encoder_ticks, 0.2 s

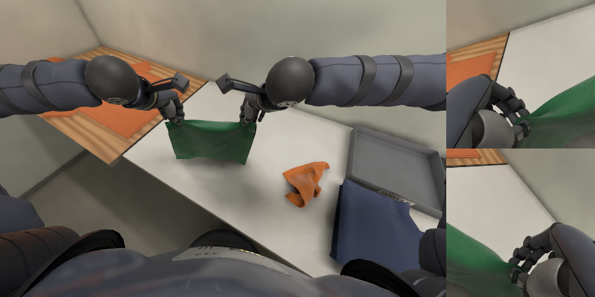R joints 106 33 -93 125 67 -80 94, 459 -29 238, -1 12 -99, 100 8 -1, 1, tips 19 46 122, 25 61 126, 4 62 125, -12 54 121, -28 56 109. L joints 108 61 -94 136 69 -79 85, 443 177 237, 1 -13 -99, -100 -8 0, 1, tips 17 -45 121, 21 -63 125, 4 -61 124, -12 -56 122, -28 -59 109. Torso joints 662. Base. Head 6 54. Camera 123 7 563, 58 6 -81, 10 -100 0
3253,2419,992,3470,2815,1133,3115,1,19,46,122,25,61,126,4,62,125,-12,54,121,-28,56,109,3275,2739,977,3599,2830,1144,3017,1,17,-45,121,21,-63,125,4,-61,124,-12,-56,122,-28,-59,109,662,0,0,2048,2112,2666

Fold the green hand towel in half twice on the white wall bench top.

3253,2419,992,3470,2815,1133,3115,0,19,72,107,20,40,117,5,52,121,-12,55,121,-28,56,109,3275,2739,977,3599,2831,1144,3017,1,20,-70,108,20,-42,117,5,-53,121,-12,-56,122,-28,-59,109,662,0,0,2048,2112,2666
